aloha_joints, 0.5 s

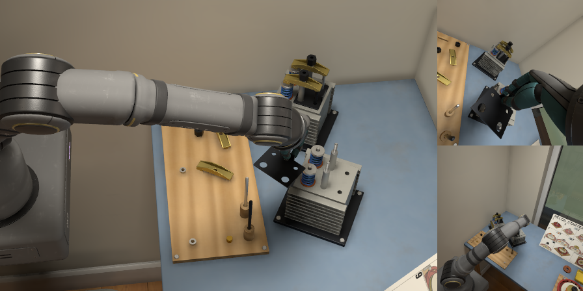R joints 46 41 47 88 5 42 -64, 562 -11 182, 0 0 -100, 67 75 0, 0, tips 13 34 104, 20 45 105, 5 44 105. Torso joints 580. Base. Camera 355 -720 1071, 8 64 -77, 99 -12 0
[0.808, 0.708, 0.817, 1.541, 0.092, 0.725, -1.115, 0.00, 0.013, 0.034, 0.104, 0.020, 0.045, 0.105, 0.005, 0.044, 0.105, 0.580, 0.000, 0.000, 0.000]

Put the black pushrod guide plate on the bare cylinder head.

[0.600, 0.613, 0.595, 1.539, 0.069, 0.536, -0.678, 0.00, 0.014, 0.052, 0.096, 0.018, 0.035, 0.102, 0.005, 0.036, 0.102, 0.580, 0.000, 0.000, 0.000]
